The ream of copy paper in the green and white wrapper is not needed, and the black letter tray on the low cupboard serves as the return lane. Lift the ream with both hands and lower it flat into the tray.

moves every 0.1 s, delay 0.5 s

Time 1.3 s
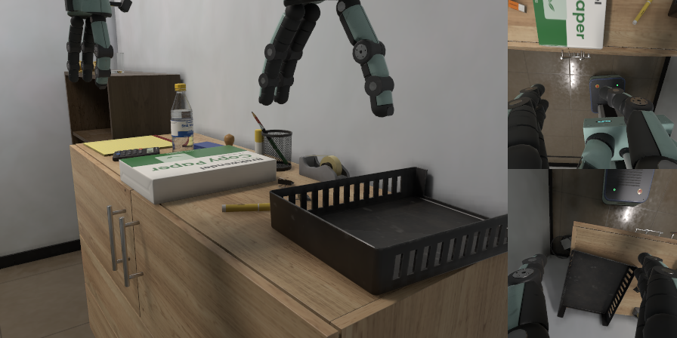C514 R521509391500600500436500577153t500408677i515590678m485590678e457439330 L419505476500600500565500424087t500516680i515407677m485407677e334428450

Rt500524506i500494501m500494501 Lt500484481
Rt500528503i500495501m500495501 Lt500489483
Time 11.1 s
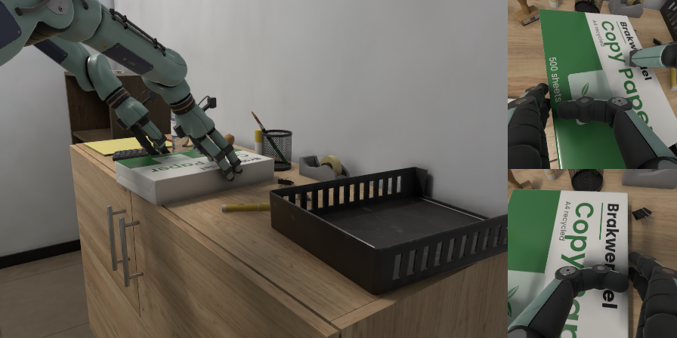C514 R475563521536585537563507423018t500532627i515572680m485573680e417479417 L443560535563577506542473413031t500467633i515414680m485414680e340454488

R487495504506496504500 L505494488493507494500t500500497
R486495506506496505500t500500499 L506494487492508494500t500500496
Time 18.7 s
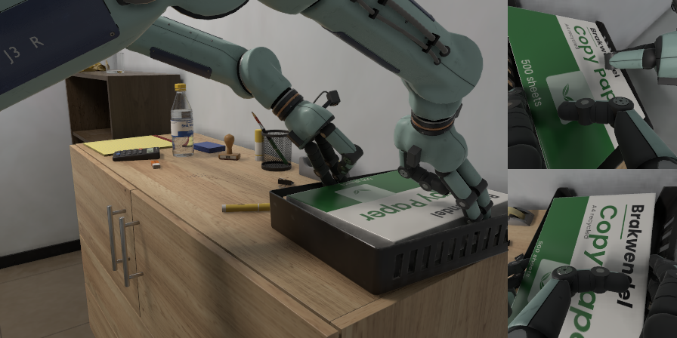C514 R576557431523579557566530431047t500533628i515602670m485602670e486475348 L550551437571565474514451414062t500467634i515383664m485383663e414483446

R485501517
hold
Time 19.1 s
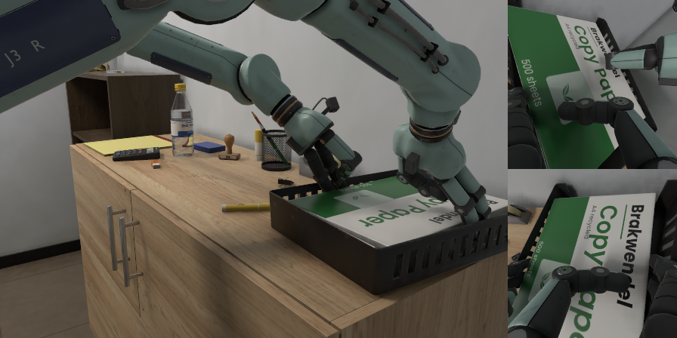C514 R576558431523579557566530431047t500533628i515602670m485602670e487476348 L550553437571565474514451414061t500467634i515383664m485384664e415484447

R493507513495505499500 L509506488504500501500
R494506510495505498500 L509507489505499502500
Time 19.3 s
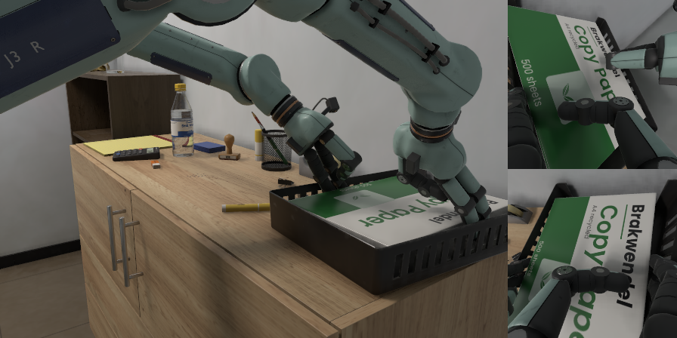C514 R576558431523579557566530431047t500533628i515602670m485602670e487476349 L550553437571565474514451414061t500467634i515383664m485384664e415484447

R495505508496505498500 L508506491504498502500
R496505507496505498500 L507505493504498502500
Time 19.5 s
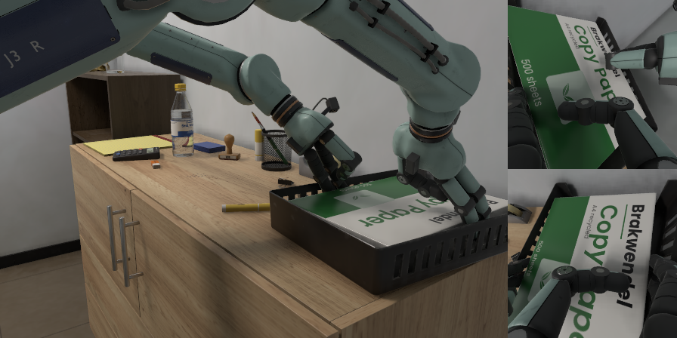C514 R576558431523579556566529431047t500533628i515602670m485602670e487476349 L550553437571565474514451414061t500467634i515383664m485384664e415484447

R497505506495505498500 L506505495504498502500
R499504504494505497500 L505505497504497502500
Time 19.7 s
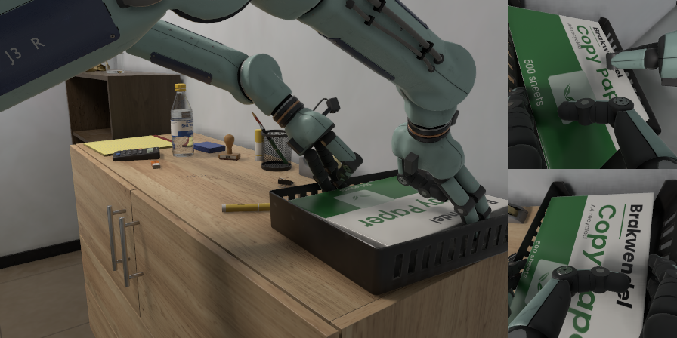C514 R577560431528581551565524427043t500533628i515598671m485598671e485475352 L550554438570569480519456412057t500467634i515388667m485388667e416484442

R500504502494505497500 L505505499505496503500t500500501
R501503501494506497500 L504506500505496503500
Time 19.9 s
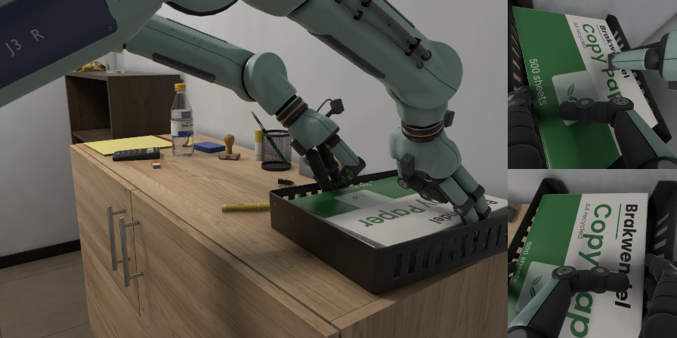C514 R578561431532583546563518424038t500533628i515593674m485593674e483474355 L551556438568572487524461411052t500467634i515393670m485393670e418484436

R502503500494506496500i500487503 L503506501506495503500t500500501
R504503498493506495500t500499498i500488502m500488502 L502506505507494504500t500500501
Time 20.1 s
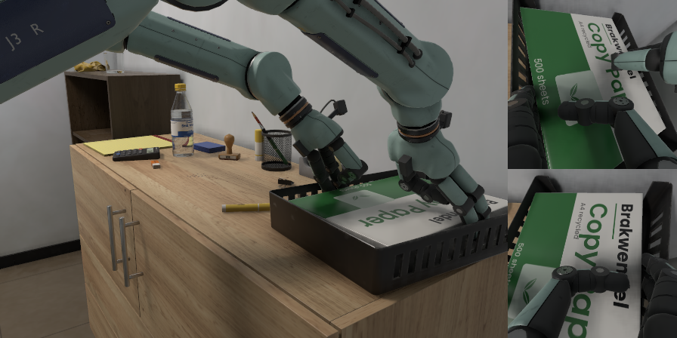C514 R579562430536584542561513422033t500533628i515588675m485588675e482473359 L551557439566574493528466410047t500467634i515397673m485398673e419485432

R505502496492506494500 L502506506507493504500
R504499497494505496500 L500502504505495503500t500499498
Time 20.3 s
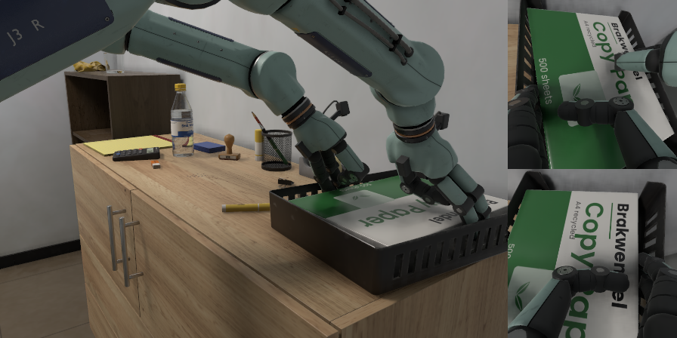C514 R580563430539584536559508419028t500533628i515583677m485583677e480473362 L552558440564577499533471410042t500467634i515403675m485403675e421487428

R502494498t500498499i500499500 L498496501t500499496
R500487499t500498498i500498500 L496488498t500500493
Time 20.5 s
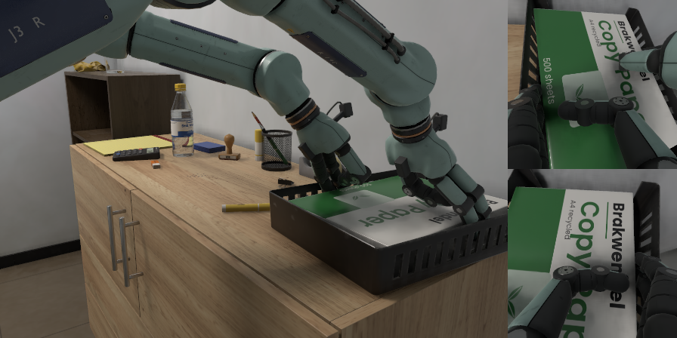C514 R581563429543585531556502417023t500533628i515578679m485578679e479473366 L552559441562578506538477410037t500467635i515408678m485408678e422490424

R499482499t500499497 L493484496t500501498
R499477499t500500496 L491479495t500502498
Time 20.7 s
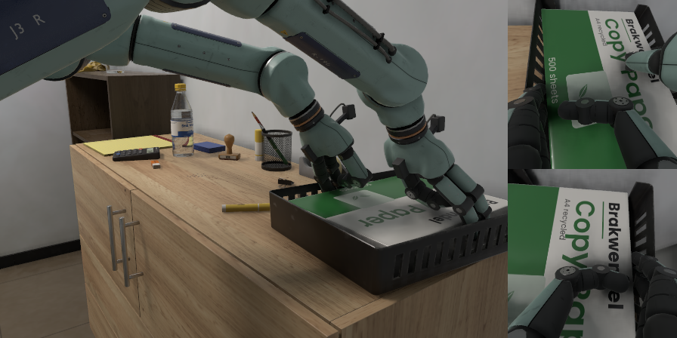C514 R582564428547584525552496415017t500532627i515572679m485571680e476473371 L552561443559580513543483411032t500467636i515413680m485413680e424494421

R498474499 L489476494t500502498
R495473498t500500499 L488473494t500501497
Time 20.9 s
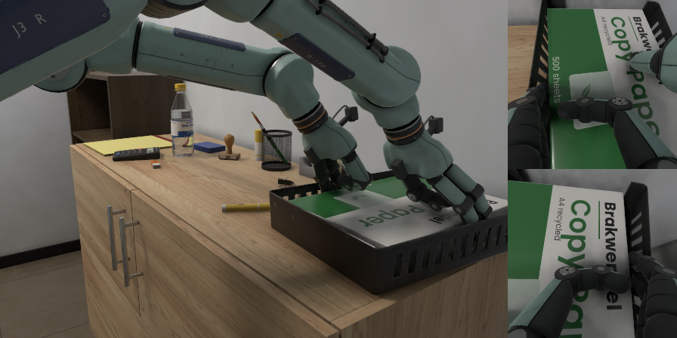C514 R583564428549585522551494414016t500531626i515570680m485568681e476473373 L552560443557580515545485412029t500467632i515415681m485414680e424495420

R494474497t500500501 L488473493t500500496
R495482498t500500501 L492481496t500500496
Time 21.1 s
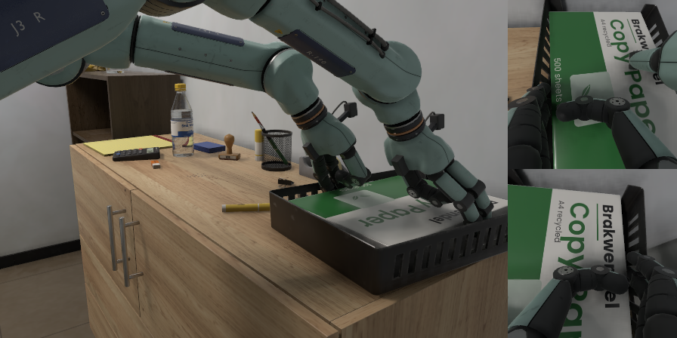C514 R582561428549584522550493414016t500531624i515569680m485568680e475472372 L551557443558580515545485412030t500467630i515415681m485414680e423491419

Rt500499498 Lt500501497
L500501501t500502498
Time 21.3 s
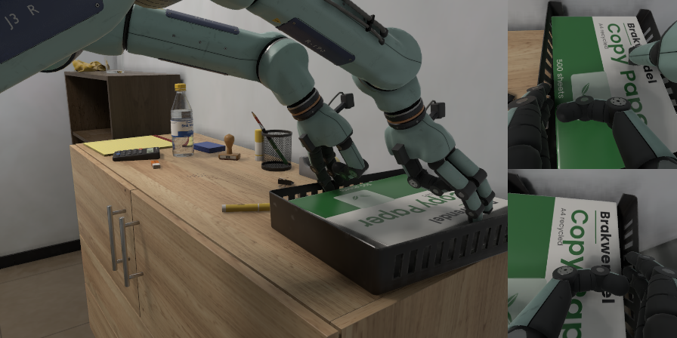C514 R582554427549584522550493414016t500531622i515569680m485568680e474470372 L548551441558580515544485412031t500468629i515415681m485414680e421485417

Lt500502498
R499498499t500490520i500473499m500474499 L499498500t500512519i500520502m500521502
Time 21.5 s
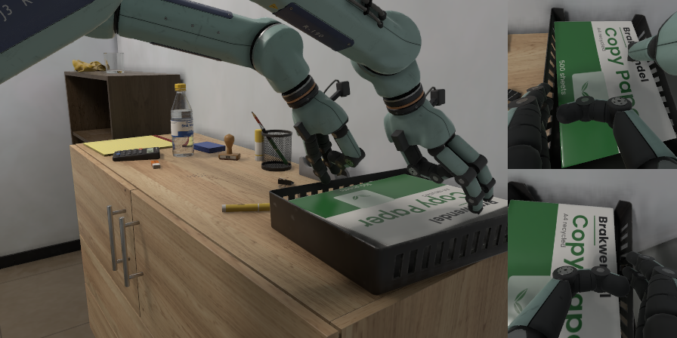C514 R581549427549584522550493414016t500531622i515569680m485568680e472466371 L546546440558580515544485412031t500469627i515415681m485414680e419479416

R498494498t500446552i500476498m500477498 L495494501t500556549i500533497m500534497
R497489497t500431551i500484498m500485498 L490490502t500576550i500526496m500526497
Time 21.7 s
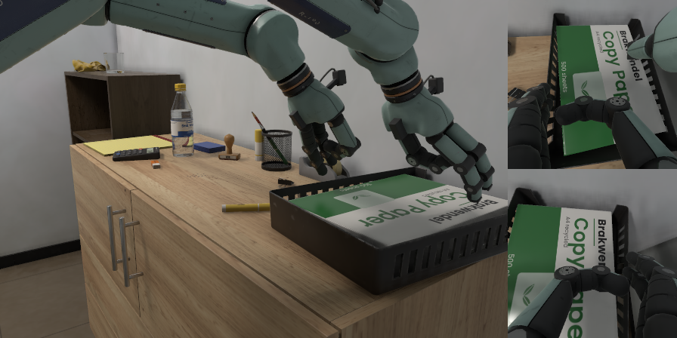C514 R580548427549584522550493414016t500531622i515569680m485568680e471465370 L545544440558580515544485412031t500469624i515415681m485414680e418478416

R493479494t500434534i500501499m500501499 L481481503t500576532i500508496m500508496
R489470492t500461511i500508500m500508500 L472473504t500543510i500493498m500494498
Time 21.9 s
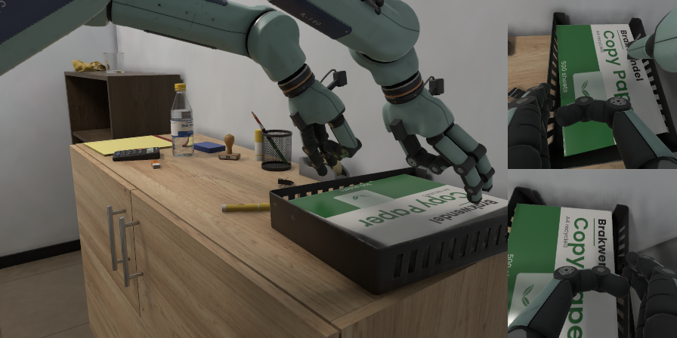C514 R581548427549584522550493414017t500530620i515569680m485568680e471465370 L545545440558580515545485412033t500470623i515415681m485414680e418478416

R487467490t500474502i500511500m500511500 L466469506t500528501i500489500m500490500
R487469489t500481499i500511500m500512499 L464472507t500518499i500488500m500488500e468459505
